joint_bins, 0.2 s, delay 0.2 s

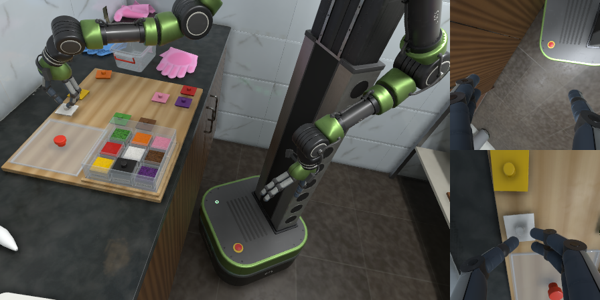R joints -2 30 62 -23 -58 -142, 703 -240 926, 0 0 -100, -87 49 0, 17, tips 0 -18 145, 12 16 147, -12 16 147. L joints 2 -50 111 -1 -80 -1, 122 222 787, 38 0 -93, -93 0 -38, 126, tips 0 75 145, 12 -74 147, -12 -74 147. Torso joints 745. Base. Camera 597 633 1537, -35 -61 -71, -91 39 12

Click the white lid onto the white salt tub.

128 128 128 128 128 128 34 128 128 128 128 128 128 128 128 128 127 128 128 128 128 129 255 128 128 128 128 128 128 128 128 128 128 128 128 128
